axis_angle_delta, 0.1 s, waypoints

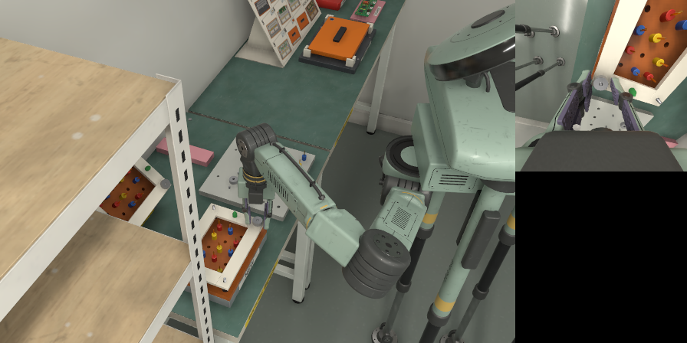R 575 41 80, 0 0 -100, 100 1 0, 32. Base. Camera 501 899 1094, 6 -71 -71, -100 -8 0

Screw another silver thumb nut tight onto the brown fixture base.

position: -0.1 0.0 0.0; rotation: 0.00 0.00 1.00 18.8; gripper: 1.5
base: 0.0 0.1 0.0
